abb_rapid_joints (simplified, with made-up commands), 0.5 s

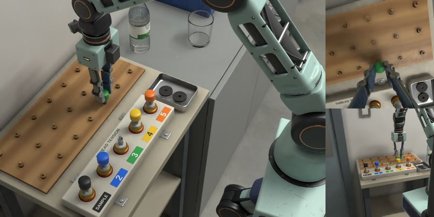R joints -7 32 -17 95 11 54 -6, 547 -49 57, 1 -1 -100, -12 -99 0, 25. Torso joints 310. Camera 115 690 961, 22 -62 -76, -94 -35 1
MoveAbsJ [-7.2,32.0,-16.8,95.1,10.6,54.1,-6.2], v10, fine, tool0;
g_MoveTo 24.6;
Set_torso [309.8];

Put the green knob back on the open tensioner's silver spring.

MoveAbsJ [-10.7,21.5,-14.4,97.9,5.5,61.0,-11.9], v200, fine, tool0;
g_MoveTo 18.4;
